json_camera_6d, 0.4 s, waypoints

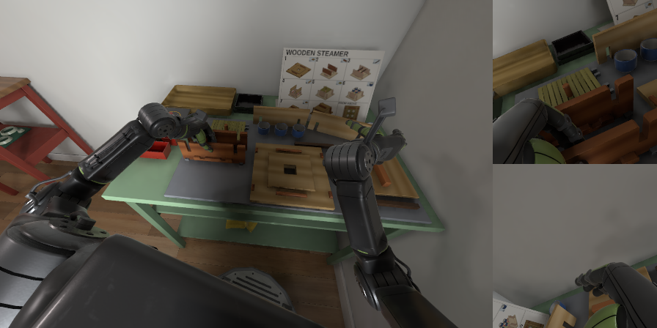R 336 -94 458, 23 -55 80, 96 27 -9, 96, tips 15 -12 123, 21 106 124, 4 106 125, -13 107 122, -28 104 102. L -125 -62 611, 32 63 70, -11 76 -64, 8, tips 15 -35 124, 23 -58 125, 6 -58 125, -10 -40 65, -21 -39 59. Base. Head 20 51. Camera 521, 0 -63 -77
{"right": {"position": [0.336, -0.094, 0.458], "rotation": [0.170, -0.789, -0.590, 0.957, 0.274, -0.090], "gripper": 0.096, "thumb": [0.015, -0.012, 0.123], "index": [0.021, 0.106, 0.124], "middle": [0.004, 0.106, 0.125], "ring": [-0.013, 0.107, 0.122], "little": [-0.028, 0.104, 0.102]}, "left": {"position": [-0.125, -0.062, 0.611], "rotation": [0.940, -0.131, -0.314, -0.107, 0.763, -0.637], "gripper": 0.008, "thumb": [0.015, -0.035, 0.124], "index": [0.023, -0.058, 0.125], "middle": [0.006, -0.058, 0.125], "ring": [-0.010, -0.040, 0.065], "little": [-0.021, -0.039, 0.059]}, "base": [0.000, 0.000, 0.000], "head": [0.356, 0.885]}

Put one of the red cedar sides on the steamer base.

{"right": {"position": [0.337, -0.093, 0.458], "rotation": [0.171, -0.788, -0.591, 0.957, 0.275, -0.090], "gripper": 0.096, "thumb": [0.015, -0.012, 0.123], "index": [0.021, 0.106, 0.124], "middle": [0.004, 0.106, 0.125], "ring": [-0.013, 0.107, 0.122], "little": [-0.028, 0.104, 0.102]}, "left": {"position": [-0.110, -0.081, 0.588], "rotation": [0.939, -0.118, -0.322, -0.118, 0.770, -0.627], "gripper": 0.000, "thumb": [0.018, -0.060, 0.114], "index": [0.021, -0.045, 0.120], "middle": [0.005, -0.045, 0.119], "ring": [-0.010, -0.040, 0.061], "little": [-0.020, -0.040, 0.055]}, "base": [0.000, 0.000, 0.000], "head": [0.356, 0.885]}
